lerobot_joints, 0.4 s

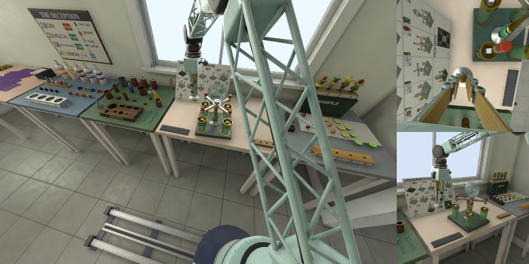R joints -29 47 72 0 61 122, 852 462 146, 1 0 -100, -100 5 -1, 20. Torso joints 32. Base. Camera 56 230 660, 64 16 -75, 25 -97 0
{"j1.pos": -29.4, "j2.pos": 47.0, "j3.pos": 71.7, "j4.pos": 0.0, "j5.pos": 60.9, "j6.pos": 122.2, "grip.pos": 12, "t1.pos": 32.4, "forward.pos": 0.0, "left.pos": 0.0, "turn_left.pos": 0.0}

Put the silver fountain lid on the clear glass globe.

{"j1.pos": -28.6, "j2.pos": 41.4, "j3.pos": 70.9, "j4.pos": 0.0, "j5.pos": 67.9, "j6.pos": 121.4, "grip.pos": 7, "t1.pos": 32.4, "forward.pos": 0.0, "left.pos": -0.1, "turn_left.pos": 0.0}
